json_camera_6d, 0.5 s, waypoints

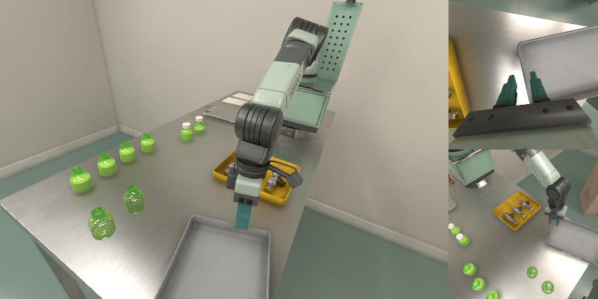R 43 157 486, -10 91 40, -21 37 -90, 30. Camera 439, 7 -85 -52
{"arm": {"position": [0.043, 0.157, 0.486], "rotation": [0.973, 0.175, -0.154, -0.210, 0.374, -0.903], "gripper": 0.030}}

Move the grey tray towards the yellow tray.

{"arm": {"position": [0.042, 0.183, 0.497], "rotation": [0.973, 0.175, -0.153, -0.209, 0.370, -0.905], "gripper": 0.030}}
